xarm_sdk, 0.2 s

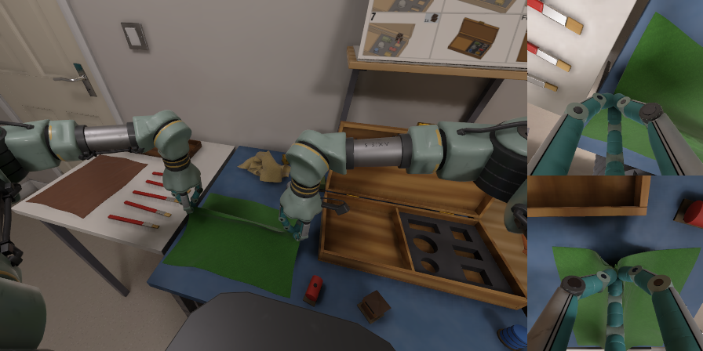R 445 29 65, 0 3 -100, -86 52 1, 0, tips 0 -6 146, 10 7 148, -5 3 147. L 453 336 65, 1 3 -100, 85 -52 -1, 0, tips 0 3 148, 5 -5 148, -11 -7 148. Base. Head 15 40. Camera 108 24 526, 74 20 -65, 26 -97 0
right.set_servo_cartesian([445.2, 29.4, 65.3, 179.2, 1.7, -121.2])
right.set_gripper_position(1)
right.move_thumb(0.0, -6.3, 146.4)
right.move_index(10.3, 6.7, 147.8)
right.move_middle(-5.0, 2.9, 147.4)
left.set_servo_cartesian([453.0, 335.8, 65.3, -179.5, -1.6, 58.7])
left.set_gripper_position(0)
left.move_thumb(0.0, 3.5, 147.8)
left.move_index(5.1, -5.2, 148.3)
left.move_middle(-10.6, -6.9, 147.6)
base.move(0.0, 0.0, 0.0)
head.move(14.9, 39.9)

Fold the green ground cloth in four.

right.set_servo_cartesian([456.9, 29.0, 74.0, 179.2, 1.6, -121.2])
right.set_gripper_position(89)
right.move_thumb(0.0, 9.4, 137.1)
right.move_index(-14.0, -7.7, 131.1)
right.move_middle(18.0, -10.2, 130.3)
left.set_servo_cartesian([463.5, 336.2, 74.7, -179.5, -1.6, 58.7])
left.set_gripper_position(108)
left.move_thumb(0.0, -16.2, 135.3)
left.move_index(-17.9, 10.8, 129.7)
left.move_middle(12.8, 7.1, 132.0)
base.move(0.0, -0.1, 0.0)
